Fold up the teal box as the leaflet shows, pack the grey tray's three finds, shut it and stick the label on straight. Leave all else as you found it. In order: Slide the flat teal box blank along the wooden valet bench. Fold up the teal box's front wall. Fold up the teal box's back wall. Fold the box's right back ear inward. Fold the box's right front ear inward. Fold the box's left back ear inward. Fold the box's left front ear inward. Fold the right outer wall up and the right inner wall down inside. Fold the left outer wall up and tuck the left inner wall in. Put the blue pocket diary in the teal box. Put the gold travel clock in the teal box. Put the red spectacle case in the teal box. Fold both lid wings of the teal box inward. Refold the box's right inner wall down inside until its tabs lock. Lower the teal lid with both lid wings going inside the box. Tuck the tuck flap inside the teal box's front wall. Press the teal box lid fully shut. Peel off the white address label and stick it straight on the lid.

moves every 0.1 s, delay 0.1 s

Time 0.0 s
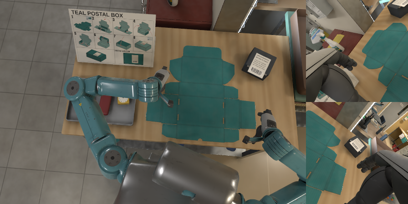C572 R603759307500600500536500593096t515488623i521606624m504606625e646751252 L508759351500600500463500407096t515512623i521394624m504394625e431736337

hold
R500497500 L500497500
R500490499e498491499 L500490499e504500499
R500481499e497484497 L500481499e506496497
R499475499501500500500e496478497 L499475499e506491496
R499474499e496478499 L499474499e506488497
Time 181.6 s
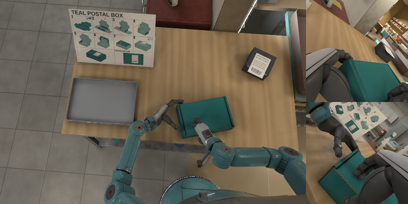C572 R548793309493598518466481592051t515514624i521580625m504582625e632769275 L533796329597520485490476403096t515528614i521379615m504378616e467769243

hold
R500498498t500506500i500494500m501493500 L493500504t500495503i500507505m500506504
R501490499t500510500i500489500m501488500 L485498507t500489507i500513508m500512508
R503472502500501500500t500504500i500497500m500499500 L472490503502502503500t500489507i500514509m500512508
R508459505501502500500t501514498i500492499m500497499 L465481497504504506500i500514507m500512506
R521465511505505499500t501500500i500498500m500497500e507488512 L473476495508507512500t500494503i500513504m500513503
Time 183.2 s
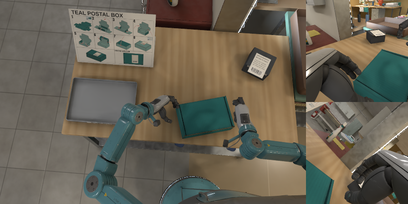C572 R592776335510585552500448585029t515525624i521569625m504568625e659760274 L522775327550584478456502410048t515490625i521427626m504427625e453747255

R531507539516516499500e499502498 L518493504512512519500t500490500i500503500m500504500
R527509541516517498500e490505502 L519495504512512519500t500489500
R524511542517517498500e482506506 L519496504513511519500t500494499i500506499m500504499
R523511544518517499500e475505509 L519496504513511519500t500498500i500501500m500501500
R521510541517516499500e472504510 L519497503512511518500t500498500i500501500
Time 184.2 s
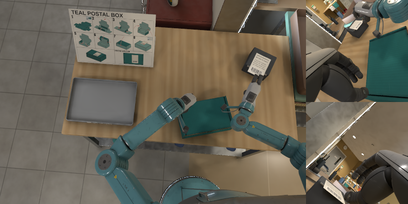C572 R614781365540557572528418550029t515525624i521569625m504569625e648763278 L534772331499600501431500428023t516472624i521434625m504433625e463742270

hold
hold
R501515502505500497500
R503530506509500495500
R506532512510500494500
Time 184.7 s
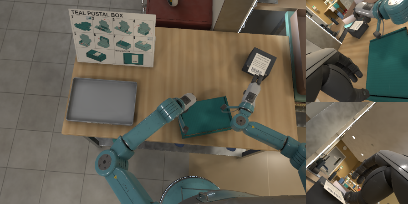C572 R614783366540555573527416548029t515525624i521569625m504569625e647763277 L534772331500600501431500428027t515474625i521432625m504432625e463742270

R509524519508500495500
R518525523506502493500
R499503501498500500500 L502503506
hold
hold
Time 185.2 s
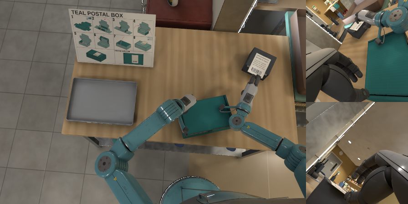C572 R614788369539551577527414543029t515525624i521569625m504569625e643765277 L534772330500600501431501428027t515474625i521432625m504432625e463742269

hold
hold
R501502500
R503497500500498500500
R506488499498495502500
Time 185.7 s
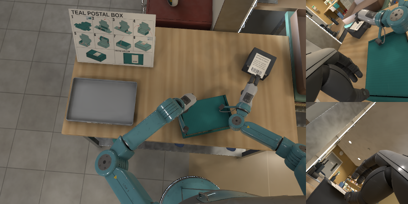C572 R613787369539549578526413542029t515525624i521569625m504569625e643765277 L534772331500600501431501428027t515474625i521432625m504432625e463742270

R510486498500490504500
R512494497503486506500
R513504496505484507500
R513507497506484508500
R513512499507485507500
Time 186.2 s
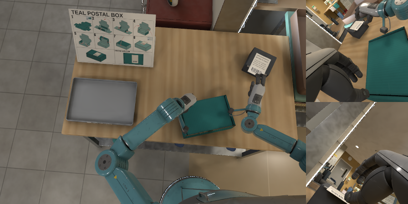C572 R617784368520549585524414545029t515525624i521569625m504569625e658762273 L534772331500600501431501428027t515474625i521432625m504432625e463742270

R511521503507488504500
R507523511505492502500e494500504
R502517522
R501508527501499500500
R502504523
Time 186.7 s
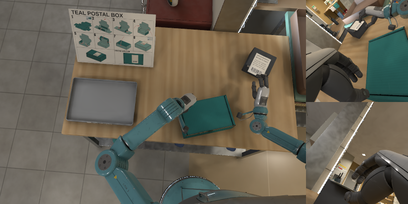C572 R621792373501542591522411540029t515525624i521569625m504569625e660761273 L534772331500600501431500428027t515474625i521432625m504432625e463742269

R503501515 L500500500
R502499507500501500500
hold
hold
hold
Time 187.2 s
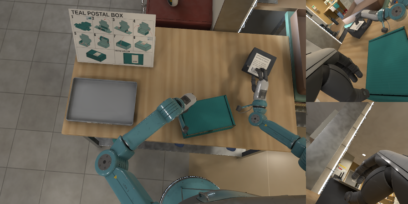C572 R622793380501541591522411540029t515525624i521569625m504569625e655761276 L534772331500600501431500428027t515474625i521432625m504432625e463742269

Rt500505500i500495500m500496500
hold
Ri500495500m500496500
Rt500504500i500495500m500496500
Rt500504500i500495500m500496500
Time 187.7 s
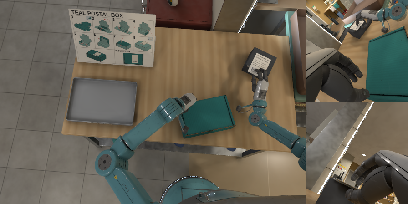C572 R622793380501541591522411540019t515530624i521563626m504564625e655761276 L534772331500600501431500428027t515474625i521432625m504432625e463742269

Ri500494500m500496500
Rt500504500i500494500m500496500
Rt500504500i500494500m500496500
Rt500504500i500494499m500496500
Rt500504500i500494499m500496500
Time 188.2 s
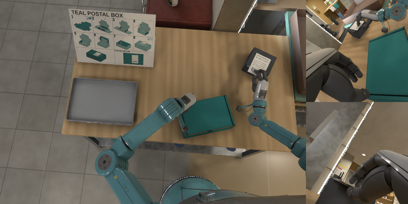C572 R622793380501541591522411540007t515535624i521555626m504558625e655761276 L534772331500600501431500428027t515474625i521432625m504432625e463742269

Rt500504500i500496500m500496500
Rt500504500m500496500
Rt500503499i500499499m500499499
Rt501510496i500494497m500497498
Rt502517493i499490495m500495497
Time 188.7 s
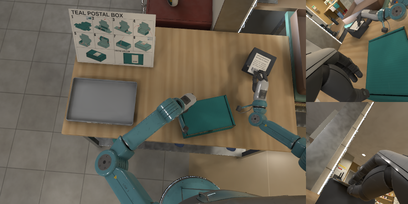C572 R622793380501541591522411540001t515537625i521552625m504556625e655761276 L534772331500600501431500428027t515474625i521432625m504432625e463742269

Rt502518493i499488495m500493497
hold
Ri499488495
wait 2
R499497499
R499491499
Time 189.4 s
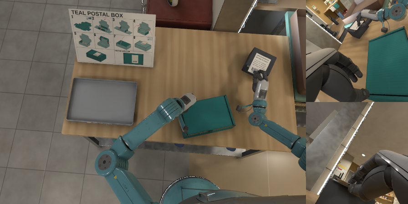C572 R622793380501541591522411539000t515540623i522551625m504555625e655761276 L534772331500600501431500428027t515474625i521432625m504432625e463742269

R497482496
R496473493t501512495i498490495m500496498
R496464493501500499500t501508497i498491496m500497498
R494459492502499499500e519487499
R487464484503495499500e519488498
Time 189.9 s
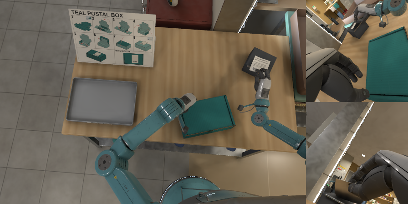C572 R620779377502541591521411539000t515541623i522551625m504554624e663757275 L534772331500600501431500428027t515474625i521432625m504432625e463742269

R479474476502492499500
R473486471502489499500t501510497
R469495469501488500500t501512495i499489495
R468501468501487500500t502514495i499488495m501496498
R468501468501487500500t501512495i498489495
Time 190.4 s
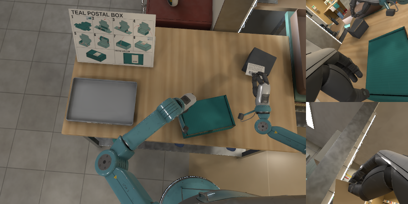C572 R609770365489538592515409540000t515541623i522551625m504554624e669755272 L534772331500600501431500428027t515474625i521432625m504432625e463742270

R469502467501487500500t501509497i498491496m500497499e504500495
R469502467501486500500m500497499
R468501468501486500500
R468501468500487500500
R468501469501487500500t501509497
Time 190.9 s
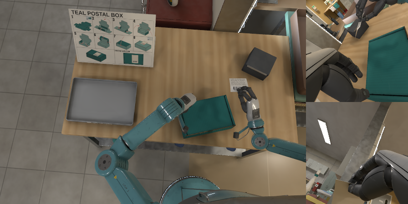C572 R591770348467537587505409541000t515541623i522550625m504554625e671756269 L534772331500600501431500428027t515474625i521432625m504432625e463742269

R468502468501486500500
R468501468501486500500e497502501
R469503469500487499500e495503503
R471509472500488499500e492506501
R476516476500490500500e491508499
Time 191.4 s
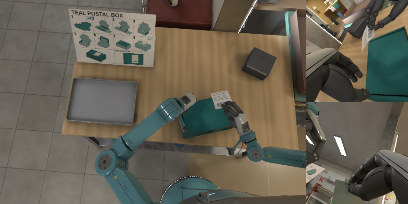C572 R572772329446536576494408539000t515541623i522550625m504554625e668759268 L534772331500600501431500428027t515474625i521432625m504432625e463742270

R486512486501494500500
R495506495
R499501500500499500500
hold
hold
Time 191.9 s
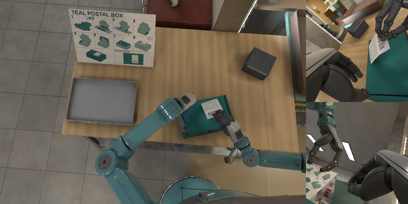C572 R567776324441536572491408538000t515541623i522550625m504554625e666761268 L534772331500600501431500428027t515474625i521432625m504432625e463742269

hold
hold
R501500500
hold
hold
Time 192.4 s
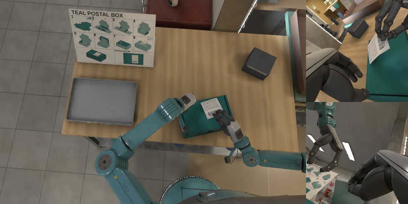C572 R567776324440536572490408538000t515541623i522550625m504554625e666761268 L534772331500600501431500428027t515474625i521432625m504432625e463742269

R500500501
hold
hold
R500500498500502504500
R500500496500503507500
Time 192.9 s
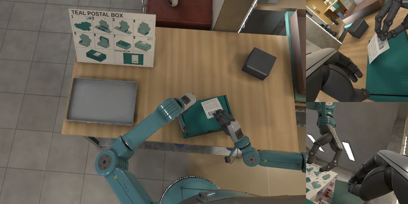C572 R567776324440536572491408538000t515541623i522550625m504554625e666761268 L534772331500600501431500428027t515474625i521432625m504432625e463742269

R501501496500504509500
R501502497500504509500
R500503496500504509500
R500503496500503508500
R500503497500502505500
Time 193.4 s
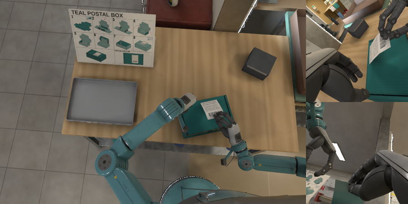C572 R567776322440525576510408538000t515541623i522550625m504554625e662766264 L534772331500600501431500428027t515474625i521432625m504432625e463742269

hold
R500500500500500501500
Rt502509497i498491496
hold
R500501500 L501500500
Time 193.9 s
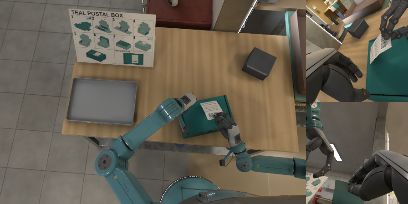C572 R567777322440524577512408538000t515541623i521550625m504554625e661767264 L534772331500600501431500428027t515474625i521432625m504432625e463742269

R501504501501499501500 L506503502
R501508501 L511506503
R502510500501499501500 L514507504501499500500
R501511498499499501500 L514507504
R501510497497500500500 L514507503
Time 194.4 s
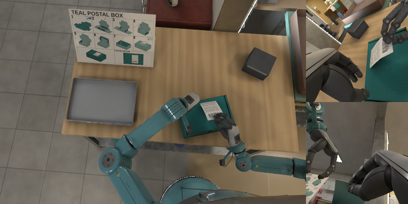C572 R568780322439522576513408537000t515540623i520550625m504554625e660767264 L538774332500600501431501427027t515474625i521432625m504432625e466743271

R501509497496500499500 L513508503
R501509496495500498500 L514508504
R501509496493500498500 L514507504501499500500
R501508497491500498500 L514507504
R501506498491500498500 L515508504
